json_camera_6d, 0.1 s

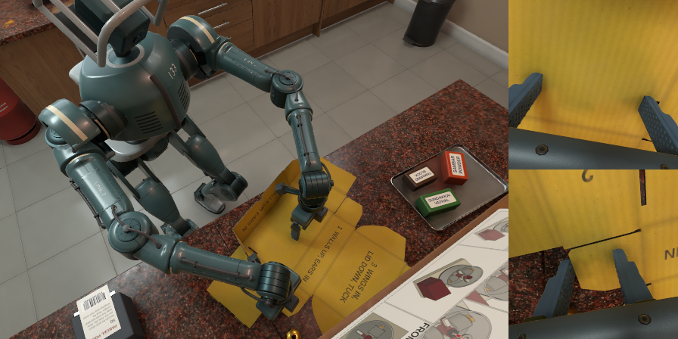R 73 331 776, 17 53 83, 61 -71 33, 42. L 151 151 891, 5 55 83, 62 -67 41, 103. Base. Camera 849, -5 -55 -84
{"right": {"position": [0.073, 0.331, 0.776], "rotation": [-0.770, -0.453, 0.449, 0.615, -0.715, 0.334], "gripper": 0.042}, "left": {"position": [0.151, 0.151, 0.891], "rotation": [-0.783, -0.498, 0.374, 0.620, -0.671, 0.405], "gripper": 0.103}, "base": [0.000, 0.000, 0.000]}

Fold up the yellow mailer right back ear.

{"right": {"position": [0.078, 0.330, 0.783], "rotation": [-0.775, -0.449, 0.444, 0.605, -0.729, 0.320], "gripper": 0.040}, "left": {"position": [0.153, 0.163, 0.908], "rotation": [-0.782, -0.500, 0.371, 0.621, -0.666, 0.413], "gripper": 0.104}, "base": [0.000, 0.000, 0.000]}
